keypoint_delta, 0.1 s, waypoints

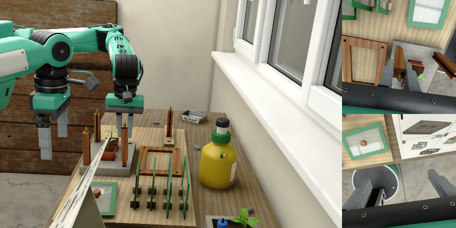R -241 324 709, 0 100 0, 2 0 -100, 110. L -119 410 990, 0 100 0, -100 0 -1, 19. Base. Camera 567, 2 32 95, 100 -6 0

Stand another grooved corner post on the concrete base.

R500500500500500500500500500 L500505502519500498481500498 B500500500
